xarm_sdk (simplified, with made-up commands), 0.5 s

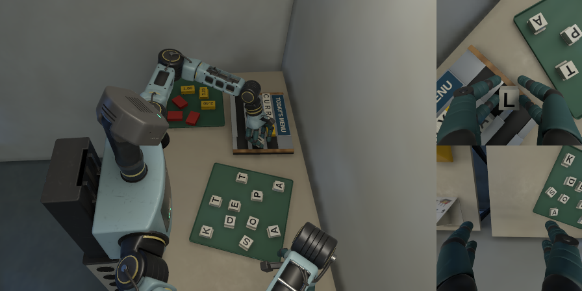R 427 -262 302, 0 0 -100, 0 100 0, 112, tips 19 -66 131, 19 66 131, -19 66 131, -19 -66 131. L 466 334 81, 23 -29 -93, -78 -63 0, 25, tips 19 21 131, 19 -21 131, -19 -23 132, -19 24 131. Base. Camera 225 -491 1162, 5 60 -80, 100 -8 0
right.set_servo_cartesian([426.8, -261.7, 301.9, -179.9, -0.2, 180.0])
right.set_gripper_position(850)
right.move_thumb(18.6, -65.9, 131.1)
right.move_index(18.6, 65.8, 131.2)
right.move_middle(-18.6, 65.7, 131.2)
right.move_ring(-18.6, -65.7, 131.2)
left.set_servo_cartesian([465.8, 334.1, 80.8, 179.8, -22.0, -51.0])
left.set_gripper_position(193)
left.move_thumb(18.6, 20.7, 131.4)
left.move_index(18.6, -20.8, 131.0)
left.move_middle(-18.6, -23.5, 131.6)
left.move_ring(-18.6, 23.5, 131.5)
base.move(0.0, 0.0, 0.0)

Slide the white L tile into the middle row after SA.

right.set_servo_cartesian([426.7, -261.9, 301.9, -179.9, -0.1, 180.0])
right.move_thumb(18.6, -65.8, 131.2)
right.move_index(18.6, 65.7, 131.2)
left.set_servo_cartesian([475.5, 370.5, 68.3, 179.6, -22.2, -8.6])
left.set_gripper_position(194)
left.move_index(18.6, -21.0, 131.1)
left.move_middle(-18.6, -7.9, 126.5)
left.move_ring(-18.6, 8.0, 126.5)
